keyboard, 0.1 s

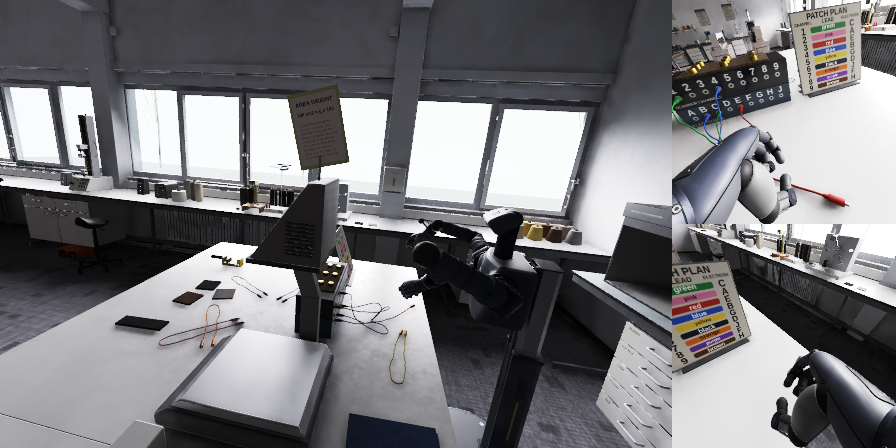R 484 539 1601, -42 88 -23, -32 10 94, 7, tips 18 32 107, 18 63 108, 7 44 74, -10 40 66, -22 39 60. L 407 658 1256, 8 89 46, 98 1 -17, 7, tips 17 -31 106, 18 -63 108, 6 -44 74, -10 -40 66, -21 -39 60. Base. Camera 761, 2 25 97, 100 -7 0

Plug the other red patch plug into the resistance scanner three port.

L> d7 f9 w5 e7 x1
